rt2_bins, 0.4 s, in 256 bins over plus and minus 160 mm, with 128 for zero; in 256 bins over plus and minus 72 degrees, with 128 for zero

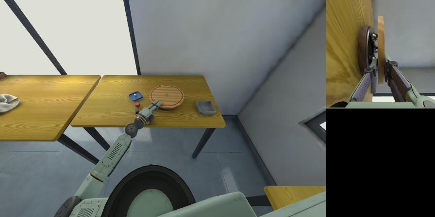R 742 -112 58, 66 -75 1, 0 1 100, 15. Base. Camera 233 -20 580, 65 -17 -74, -24 -97 0

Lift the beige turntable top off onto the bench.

0 127 134 153 127 128 128 255 128 128 128
